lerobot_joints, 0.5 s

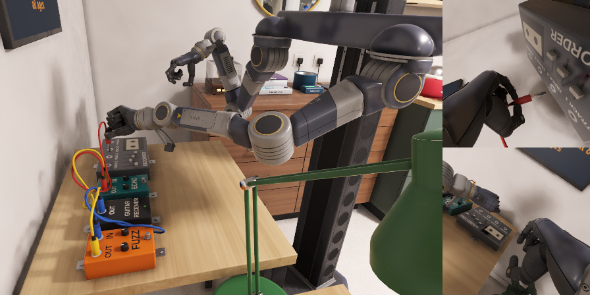R joints 92 39 -22 123 73 -109 -6, 323 -411 222, 27 15 -95, 96 -8 26, 14, tips 17 27 107, 17 68 107, 6 44 74, -10 40 66, -21 39 60. L joints -21 67 -73 44 32 -13 -45, 618 -305 124, 89 -26 -37, 28 96 -1, 2, tips 18 -34 107, 20 -57 108, 7 -45 62, -11 -43 56, -22 -42 51. Torso joints 533. Base. Camera 760 566 475, -50 -76 -42, -85 53 6
{"right_j1.pos": 92.2, "right_j2.pos": 38.5, "right_j3.pos": -22.4, "right_j4.pos": 123.4, "right_j5.pos": 73.1, "right_j6.pos": -108.7, "right_j7.pos": -6.3, "right_grip.pos": 15, "right_thumb_x.pos": 17.3, "right_thumb_y.pos": 26.6, "right_thumb_z.pos": 106.6, "right_index_x.pos": 17.2, "right_index_y.pos": 67.8, "right_index_z.pos": 107.5, "right_middle_x.pos": 5.8, "right_middle_y.pos": 43.8, "right_middle_z.pos": 73.7, "right_ring_x.pos": -9.7, "right_ring_y.pos": 40.3, "right_ring_z.pos": 65.6, "right_little_x.pos": -21.0, "right_little_y.pos": 38.8, "right_little_z.pos": 59.7, "left_j1.pos": -20.5, "left_j2.pos": 67.2, "left_j3.pos": -72.6, "left_j4.pos": 43.8, "left_j5.pos": 32.4, "left_j6.pos": -13.0, "left_j7.pos": -45.3, "left_grip.pos": 2, "left_thumb_x.pos": 18.2, "left_thumb_y.pos": -34.5, "left_thumb_z.pos": 106.5, "left_index_x.pos": 19.6, "left_index_y.pos": -57.3, "left_index_z.pos": 108.1, "left_middle_x.pos": 6.6, "left_middle_y.pos": -45.1, "left_middle_z.pos": 62.2, "left_ring_x.pos": -10.5, "left_ring_y.pos": -43.3, "left_ring_z.pos": 55.6, "left_little_x.pos": -22.0, "left_little_y.pos": -41.8, "left_little_z.pos": 50.7, "t1.pos": 533.2, "forward.pos": 0.0, "left.pos": 0.0, "turn_left.pos": 0.0}

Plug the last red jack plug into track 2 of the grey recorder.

{"right_j1.pos": 92.2, "right_j2.pos": 38.5, "right_j3.pos": -22.4, "right_j4.pos": 123.4, "right_j5.pos": 73.1, "right_j6.pos": -108.7, "right_j7.pos": -6.4, "right_grip.pos": 15, "right_thumb_x.pos": 17.4, "right_thumb_y.pos": 26.7, "right_thumb_z.pos": 106.6, "right_index_x.pos": 17.1, "right_index_y.pos": 67.8, "right_index_z.pos": 107.4, "right_middle_x.pos": 5.7, "right_middle_y.pos": 43.9, "right_middle_z.pos": 73.9, "right_ring_x.pos": -9.8, "right_ring_y.pos": 40.6, "right_ring_z.pos": 65.3, "right_little_x.pos": -20.7, "right_little_y.pos": 38.7, "right_little_z.pos": 59.7, "left_j1.pos": -21.1, "left_j2.pos": 62.5, "left_j3.pos": -65.8, "left_j4.pos": 43.4, "left_j5.pos": 24.5, "left_j6.pos": -8.6, "left_j7.pos": -44.1, "left_grip.pos": 0, "left_thumb_x.pos": 18.6, "left_thumb_y.pos": -43.1, "left_thumb_z.pos": 102.3, "left_index_x.pos": 20.4, "left_index_y.pos": -49.1, "left_index_z.pos": 103.7, "left_middle_x.pos": 6.5, "left_middle_y.pos": -45.1, "left_middle_z.pos": 62.1, "left_ring_x.pos": -10.8, "left_ring_y.pos": -43.6, "left_ring_z.pos": 55.5, "left_little_x.pos": -21.4, "left_little_y.pos": -41.1, "left_little_z.pos": 51.2, "t1.pos": 533.3, "forward.pos": 0.0, "left.pos": -0.1, "turn_left.pos": 0.0}
